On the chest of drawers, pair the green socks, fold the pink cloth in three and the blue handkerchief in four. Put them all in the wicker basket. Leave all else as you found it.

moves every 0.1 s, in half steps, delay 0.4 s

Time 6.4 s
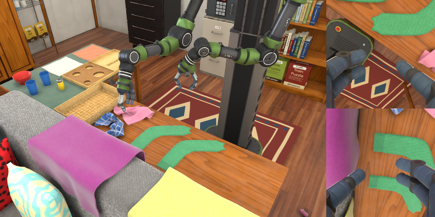C537 R459694506500600500538500592042t500470646i512529647m488529647e529640582 L534694545500600500401500511042t500530646i512472646m488472646e636655554

hold
hold
hold
hold
hold
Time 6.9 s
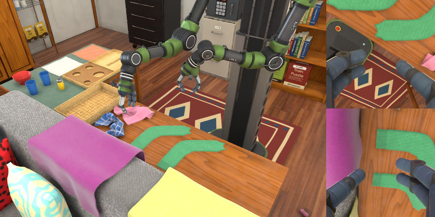C537 R460694504500600500541500591042t500470646i512529647m488529647e531641579 L536694541500600500401500513042t500530646i512472646m488472646e638655549

R504502500 L504502500
R502508503e499510498 L502510503e497510499
R502520503e499522498 L502520503e497522499
R502532503e498534497 L501534502e497536499
R503544501e498542497 L503544501e497544499
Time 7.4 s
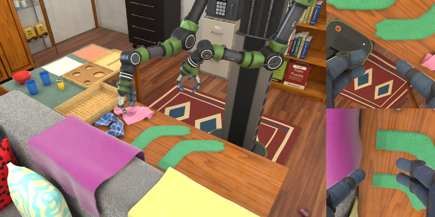C537 R460694504500600500541500591042t500470646i512529647m488529647e531640579 L536694541500600500401500513042t500530646i512472646m488472646e638655549

R502554499e498548497 L502556499e500550500
R503562498e498552497 L504562500e500554500
R503560501e499554498 L503562501e500554500
R504556502e499552498 L503556501e500554500
R504552502e499552498 L503554501e497552499
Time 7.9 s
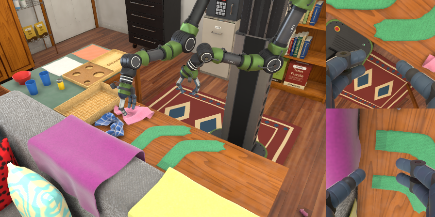C537 R460700504500600500541500591042t500470646i512529647m488529647e531647579 L536700542500600500401500513042t500530646i512472646m488472646e638662549

R503548501e499550498 L503550501e497552499
R503550501e498550497 L503550501e497552499
R503548501e498550497 L503548501e497552499
R503550501e498550497 L503550501e497552499
R503548501e498550497 L503550501e497552499
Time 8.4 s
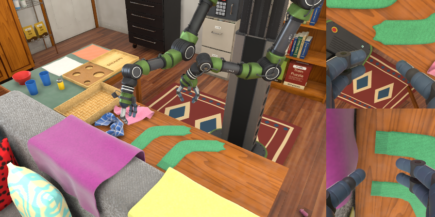C537 R460712504500600500541500591042t500470646i512529647m488529647e531657579 L536712542500600500401500513041t500530646i512472646m488472646e638672549

R503550501e498550497 L503552501e499552498
R503548501e498550497 L503550501e497552499
R503550501e498550497 L503552501e497552499
R503550501e499550498 L503552501e497552499
R503548501e499550498 L503550501e497552499
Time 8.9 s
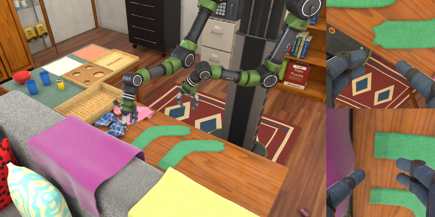C537 R460723504500600500541500591042t500470646i512529647m488529647e531668579 L536723542500600500401500513041t500530646i512472646m488472646e638683549

R503550501e499550498 L503550501e497552499
R503550501e499550498 L503550501e497552499
R503550501e498550497 L503550501e497552499
R503550501e498550497 L503550501e497552499
R503548501e498550497 L503550501e497552499
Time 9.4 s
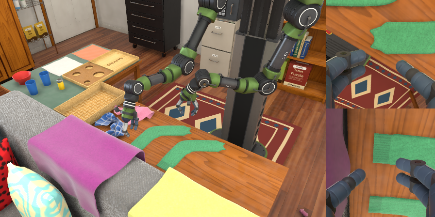C537 R460734504500600500541500591042t500470646i512529647m488529647e531679579 L536734542500600500401500513041t500530646i512472646m488472646e638694549

R503548501e499550498 L503548501e497552499
R503542501e499550498 L503544501e497552499
R503536501e498548497 L502536499e494548499
R503524501e498534497 L502524499e494536499
hold
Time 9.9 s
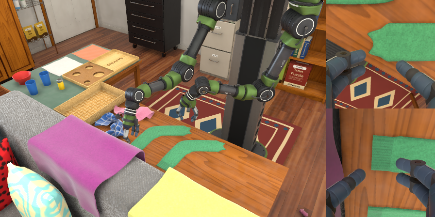C537 R460746504500600500541500591042t500470646i512529647m488529647e531692579 L536746542500600500401500513041t500530646i512472646m488472646e638707549

hold
hold
R502502499 L503504501
R500516493 L502518496500498500500
R499532487 L505536492500496500500
